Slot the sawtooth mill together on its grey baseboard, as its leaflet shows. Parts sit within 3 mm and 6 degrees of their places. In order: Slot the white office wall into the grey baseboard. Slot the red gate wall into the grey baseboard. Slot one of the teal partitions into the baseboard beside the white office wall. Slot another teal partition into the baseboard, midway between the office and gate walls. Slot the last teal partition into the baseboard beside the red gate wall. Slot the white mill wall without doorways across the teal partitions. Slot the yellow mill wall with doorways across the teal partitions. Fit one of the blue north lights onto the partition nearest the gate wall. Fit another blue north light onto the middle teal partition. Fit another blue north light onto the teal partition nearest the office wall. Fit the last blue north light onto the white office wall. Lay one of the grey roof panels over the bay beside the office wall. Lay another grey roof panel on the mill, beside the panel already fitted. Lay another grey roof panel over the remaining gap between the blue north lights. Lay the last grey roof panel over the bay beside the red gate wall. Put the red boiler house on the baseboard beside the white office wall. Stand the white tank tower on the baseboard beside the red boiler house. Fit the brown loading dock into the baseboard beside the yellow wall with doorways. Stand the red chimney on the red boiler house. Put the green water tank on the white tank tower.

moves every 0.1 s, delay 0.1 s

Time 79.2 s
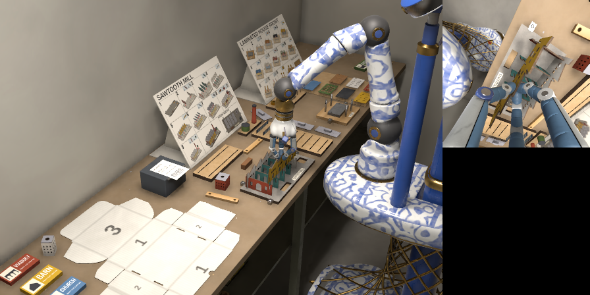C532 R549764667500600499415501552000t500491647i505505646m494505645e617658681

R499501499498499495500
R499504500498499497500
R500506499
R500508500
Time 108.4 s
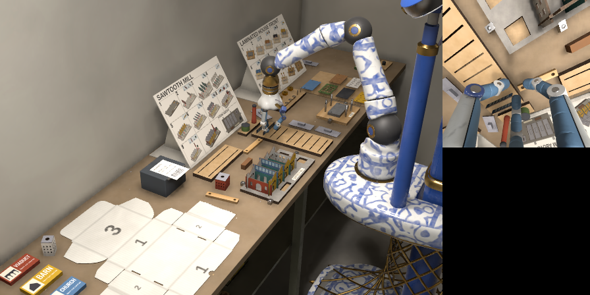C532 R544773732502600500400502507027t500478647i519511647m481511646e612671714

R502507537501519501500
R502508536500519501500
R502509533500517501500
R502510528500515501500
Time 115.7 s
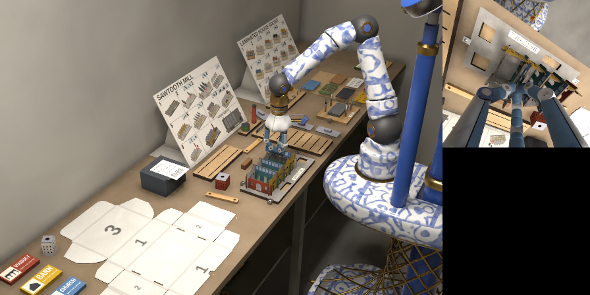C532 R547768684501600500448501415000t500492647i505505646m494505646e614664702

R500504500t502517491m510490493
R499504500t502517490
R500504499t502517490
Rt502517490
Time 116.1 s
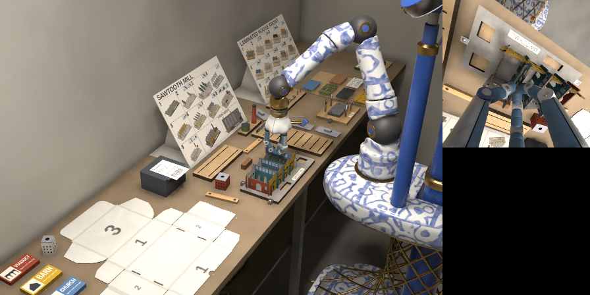C532 R547770684501600500448501414000t500492647i505505646m493505646e613665703

Rt502517490
Rt502517490i490488492
Rt502517490
Rt502517490
Rt502517490
R500501500t502517490
Rt502517490
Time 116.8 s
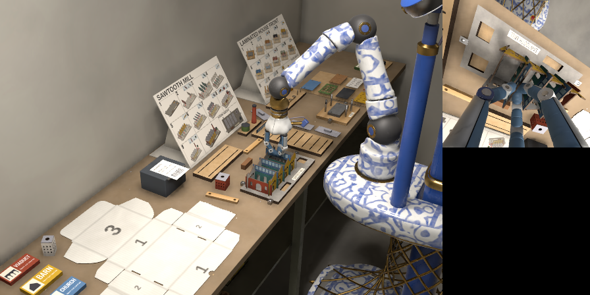C532 R547771684501600500448501415000t500492647i505505646m493505646e613665703

Rt502517490
Rt502517490
Rt502517490
Rt502517490
R500501500t502517490
R500503499t502517490m509490493
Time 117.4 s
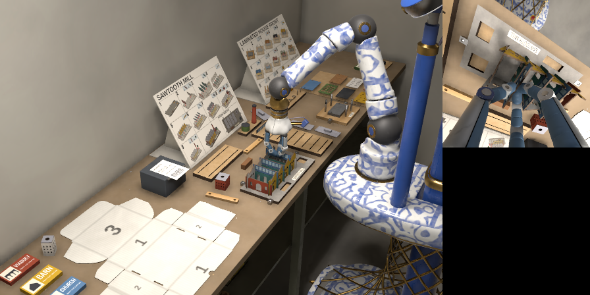C532 R547771684501600500448501415000t500492647i505505646m493505646e613665703

R499505499t502517490
R499505500t502517490
R500505500t502517490
R500505500t502517490
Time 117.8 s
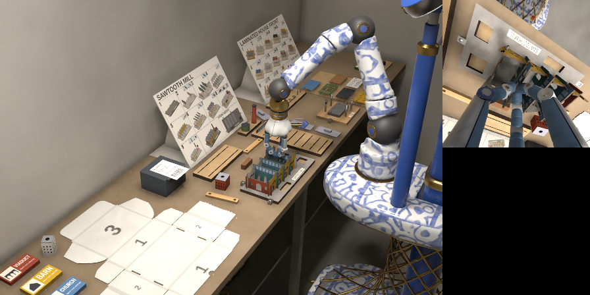C532 R547773684502600500448501415000t500492647i505505646m493505646e612666704

R500505500t502517490
R499505500t502517490
R499504500t502517490
R499503500t502517490
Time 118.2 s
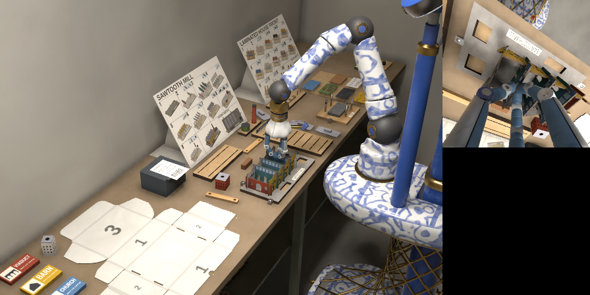C532 R547774684502600500448501414000t500492647i506505646m494505645e611666704

Rt502517490
Rt502517490
Rt502517490
Rt502517490
Rt502517490
Rt502517490
Rt502517490
Rt502517490
Rt502517490
Rt502517490i491488492
Rt501509495i495494496m504495497
R499501500t500501500i499500500m501500500
R499501499t500499500i501500500m499500500
Rt500499500i501501500m498501500
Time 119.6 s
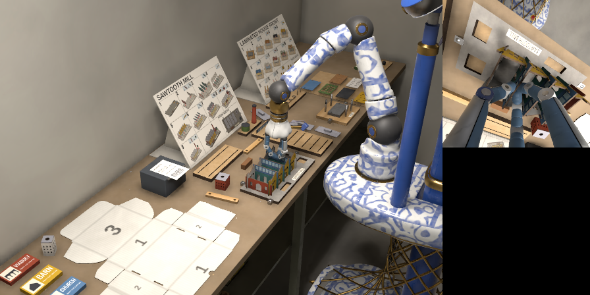C532 R547774683502600500448501415002t500490647i506506647m493506646e611666704

Rt500499499i502501499
Rt500498499i502501500m498501500
Rt500493499i507503500m494503500
Rt500493499m495502501
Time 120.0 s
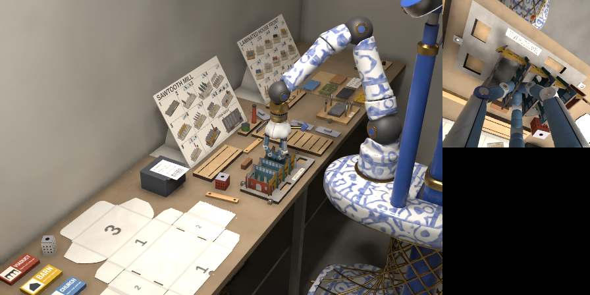C532 R547775683501600500448501415007t500488647i508507646m491507646e610666704

Rt500495500m495502501
Rt500499500i503500500
Rt500501500
R500495500t500497500i505502500m495502500
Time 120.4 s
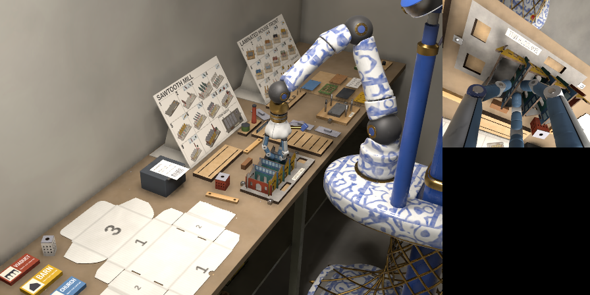C532 R547775683501600500448501415018t500482647i514508646m486509647e610666704

R500487500500501500500
R499482505500505500500
R498482514500510500500
R498486523500515500500
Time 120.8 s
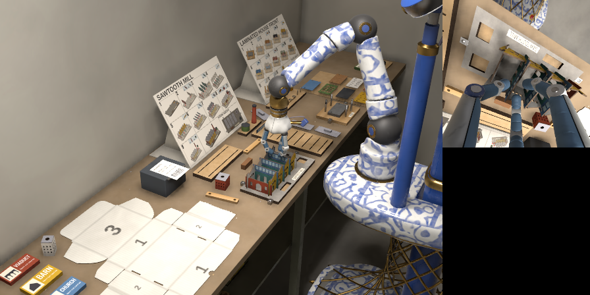C532 R547769685501600500444501417026t500479647i518511646m482511647e613665702

R497492530500518500500
R497498533500519500500
R496502535500519500500
R496503535501519500500
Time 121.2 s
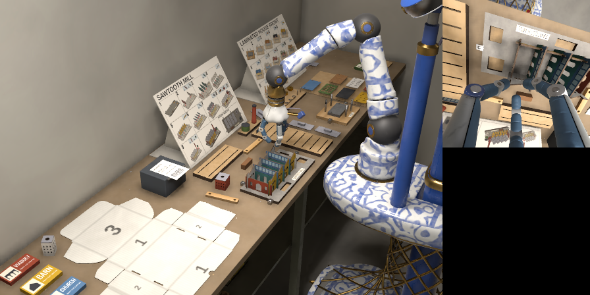C532 R545766698502600500424501435027t500479647i519511646m481511647e616664703

R497504534501519500500
R497505534501519501500e499507513
R497506535501519501500e498508514
R496506535500519500500
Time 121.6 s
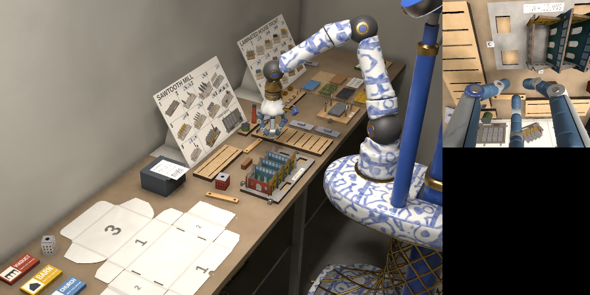C532 R544768713501600500409501459027t500479647i519511646m481511647e615667707

R496505534500519500500
R496505534501519501500
R497506534501519501500
R497506534501519500500
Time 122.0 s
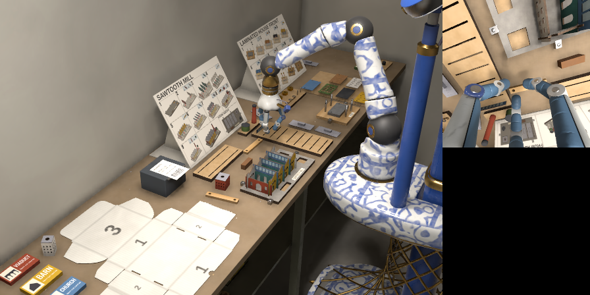C532 R542771727501600499401501486027t500479647i519511646m481511647e613670713

R496506535501519500500
R496506534501519501500
R496506534500519501500
R496507534500519500500
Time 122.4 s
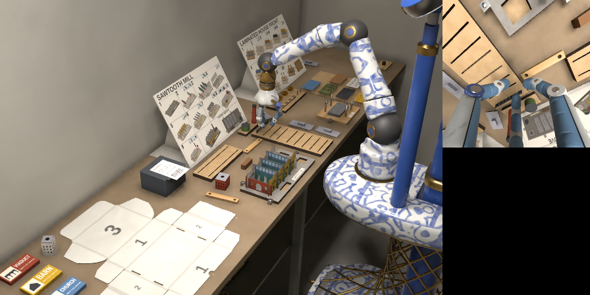C532 R541774744500600499402501518027t500479647i519511646m481511647e610676720

R497508534501519500500
R497509531501518501500
R497509528501516501500
R498510522500513500500
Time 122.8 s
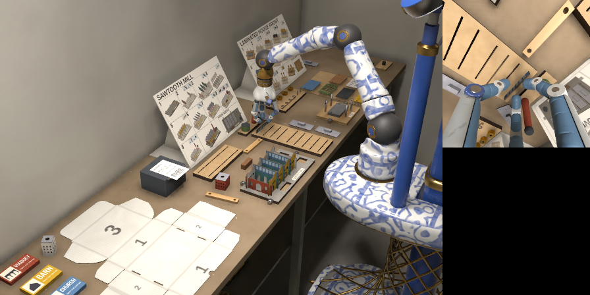C532 R539778758500600499410501544027t500479647i519511646m481511647e606682725

R499510513500510500500
R499507506501506500500
hold
R500500501
